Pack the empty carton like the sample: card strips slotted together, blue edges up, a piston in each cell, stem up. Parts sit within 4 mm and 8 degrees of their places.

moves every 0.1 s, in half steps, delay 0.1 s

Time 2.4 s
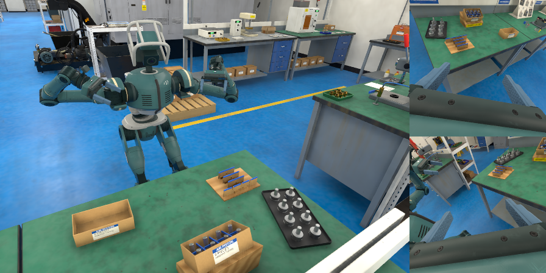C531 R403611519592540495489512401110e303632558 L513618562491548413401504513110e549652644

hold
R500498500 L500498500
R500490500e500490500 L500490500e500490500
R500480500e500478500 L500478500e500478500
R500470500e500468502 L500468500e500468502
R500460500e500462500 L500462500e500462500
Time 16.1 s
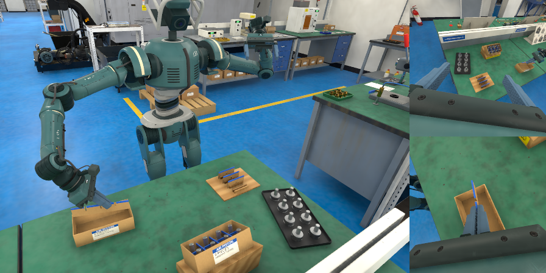C531 R428658398557581515525500403002e375590458 L561563516501548412400504501110e586597602

hold
hold
R500518502
R500536504e508506496
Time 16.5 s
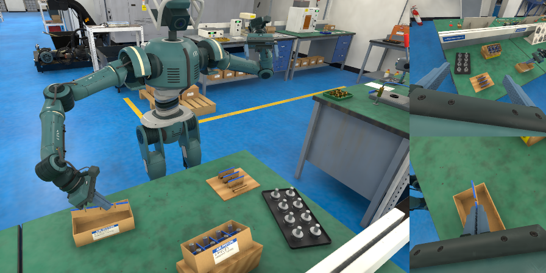C531 R428658398557581514525500403002e376591458 L561563517501548412400504501110e587597602

R500546506500488500500
R498544506500474500500
R499538508502472500500
R498528504500478500500
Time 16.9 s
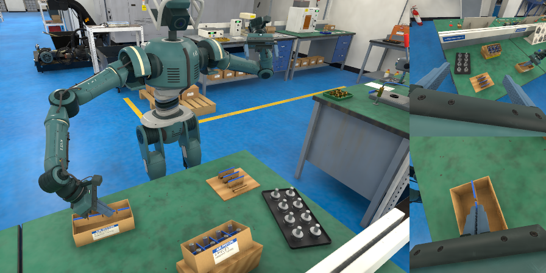C531 R428668399555581522537500407002e380595455 L561563516501548412400504501110e586597602

R498524502
R500520500500496502500
R500514500
R500508500500500500500
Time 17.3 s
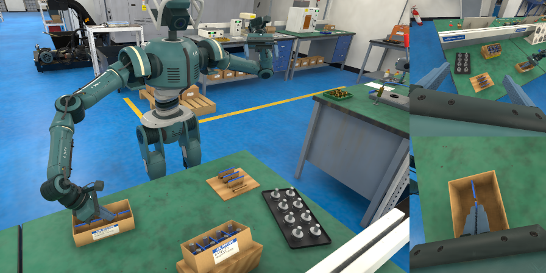C531 R428673399553581526544500410002e386599453 L561563517501548412400504501110e586597602

hold
R500502500
hold
hold
R500500500500500500514
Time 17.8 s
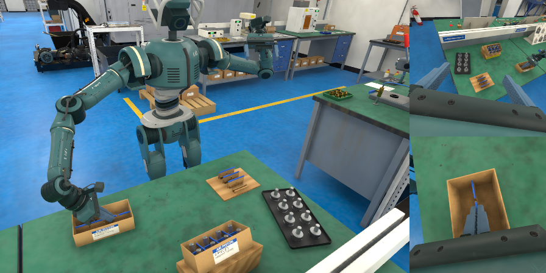C531 R428674399553581526544500410002e386600453 L561563516501548412400504501110e586597602

R500500500500500500512
hold
hold
R500498500
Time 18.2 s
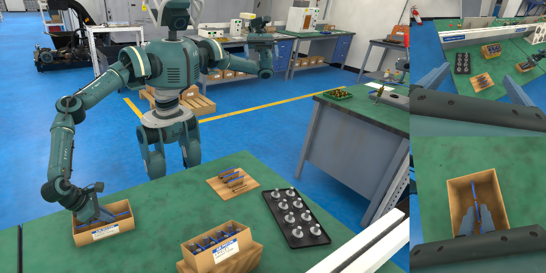C531 R428674399553581526544500410014e386600453 L561563516501548412400504501110e586597602

R500490500
R500478500
R500458500
R506440502500500500508
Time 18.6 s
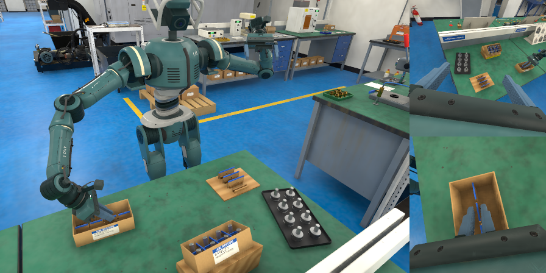C531 R428671399553581526544500410014e385598453 L561563516501548412400504501110e586597602

R531440516
R560448530500498500500
R581470541500496500500
R593490546
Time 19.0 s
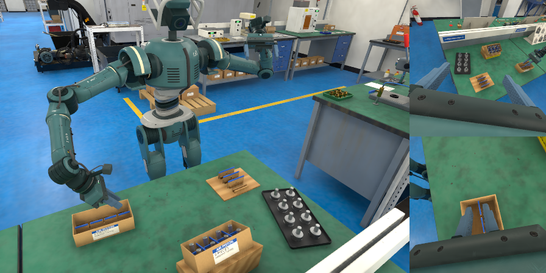C531 R437658404552581526545500410022e380592455 L561563517501548412400504501110e586597602

R597500550500498498500
R595500550500498498500
R595500548500498500500e525504484
R595500548500496500500
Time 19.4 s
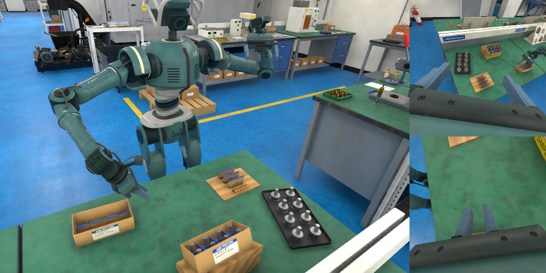C531 R456658413552581527546500411022e381593454 L561563516501548412400504501110e586597602

R595500548
R595502548500498498500
R595500548500498498500
R595500550500498500500
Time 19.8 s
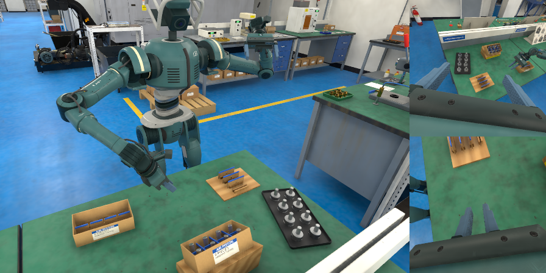C531 R480659425551581528548500412022e389596450 L561563516501548412400504501110e587597601

R595500548500498500500
R595500548500496500500
R595502548
R595502548500498500500
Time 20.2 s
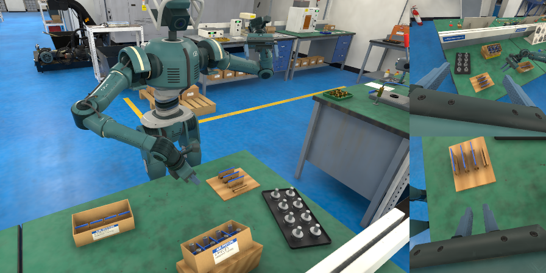C531 R501659436550581529550500413022e403600446 L561563516501548412400504501110e587597601

R595500548500498498500e578508491
R593500548500498498500
R593500548500498500500
R593504548500498500500
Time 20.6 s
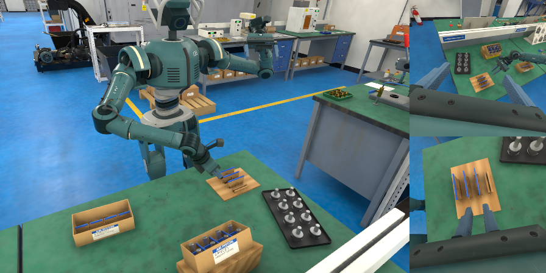C531 R520659445550581530551500414022e420602444 L561563516501548412400504501110e586596602

R583512541
R566520534498498500500
R539524522
R517524509
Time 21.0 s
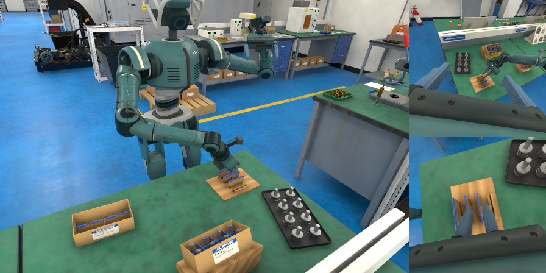C531 R539662455549581531553500415022e438605446 L561563517501548412400504501110e586597602

R504516500500500498500
hold
R500500500
hold
R502502502
